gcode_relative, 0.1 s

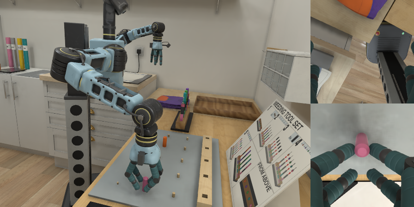R 145 -652 50, 0 0 -100, 90 -43 0, 14, tips 19 -15 130, 19 15 131, -19 14 130, -19 -14 130. L 363 267 299, 0 0 -100, 0 -100 0, 112, tips 19 66 131, 19 -66 131, -19 -66 131, -19 66 131. Base. Camera 39 -1192 466, 22 93 -29, 98 -21 6

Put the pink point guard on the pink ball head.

T1 G91 G1 X0.4 Y0.5 Z1.6 A0.0 B0.0 C0.0 S0.0
T1 M100 (thumb) 0.0 -2.9 1.4
T1 M100 (index) 0.0 4.1 2.4
T1 M100 (middle) 0.0 4.4 2.2
T1 M100 (ring) 0.0 -3.6 2.2
